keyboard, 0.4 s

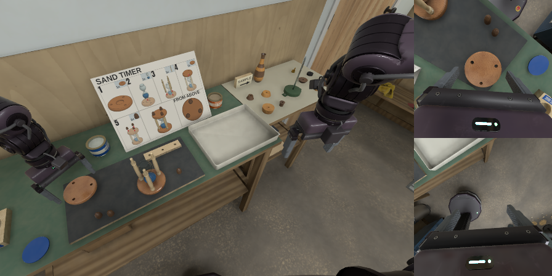R 266 401 309, 0 100 0, 99 0 15, 110. L -418 552 287, 15 98 -9, -51 0 -86, 110. Base. Camera 636, 0 75 66, 100 0 0

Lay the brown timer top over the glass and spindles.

L> f31 s1
